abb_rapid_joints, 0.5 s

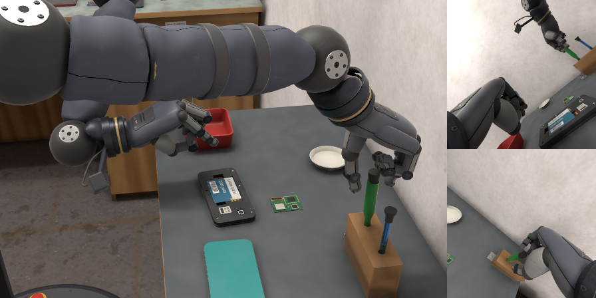R joints 58 39 -73 72 55 -43 20, 664 -229 1019, 0 0 -100, 95 30 0, 20, tips 15 22 125, 15 71 125, 6 43 74, -10 40 66, -21 39 60. L joints 34 -10 -116 62 -40 -114 113, 430 -59 964, 78 31 -54, -55 -5 -83, 0, tips 21 -44 80, 18 -46 124, 6 -43 74, -10 -40 66, -22 -39 59. Torso joints 921. Base. Camera 509 -868 1489, -6 83 -56, 100 7 -1
T_ROB_R: MoveAbsJ [57.8,38.8,-72.9,71.8,55.4,-43.3,20.2], vmax, fine, tool0;
T_ROB_R: g_MoveTo 20.2;
T_ROB_R: Set_thumb [14.8,22.2,124.6];
T_ROB_R: Set_index [15.1,71.5,125.2];
T_ROB_R: Set_middle [6.4,43.4,74.3];
T_ROB_R: Set_ring [-10.0,40.2,66.0];
T_ROB_R: Set_little [-21.4,39.5,59.7];
T_ROB_L: MoveAbsJ [34.2,-10.0,-116.4,61.5,-40.0,-113.9,113.1], vmax, fine, tool0;
T_ROB_L: g_MoveTo 0.0;
T_ROB_L: Set_thumb [20.8,-44.3,80.1];
T_ROB_L: Set_index [17.6,-46.5,124.1];
T_ROB_L: Set_middle [6.1,-43.3,74.5];
T_ROB_L: Set_ring [-9.9,-40.4,66.3];
T_ROB_L: Set_little [-22.3,-39.0,59.3];
Set_torso [920.7];
Set_base [0.0,0.0,0.0];

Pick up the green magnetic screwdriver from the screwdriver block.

T_ROB_R: MoveAbsJ [57.8,38.9,-72.9,71.8,55.5,-43.2,20.1], vmax, fine, tool0;
T_ROB_R: g_MoveTo 7.8;
T_ROB_R: Set_thumb [14.9,31.9,124.6];
T_ROB_R: Set_index [15.2,64.0,125.3];
T_ROB_R: Set_middle [6.3,43.4,73.9];
T_ROB_R: Set_little [-21.1,39.5,59.9];
T_ROB_L: Set_thumb [20.8,-44.5,80.1];
T_ROB_L: Set_index [17.4,-47.6,124.9];
T_ROB_L: Set_middle [6.1,-43.3,74.4];
T_ROB_L: Set_ring [-9.9,-40.4,66.2];
Set_base [0.2,-0.1,0.0];
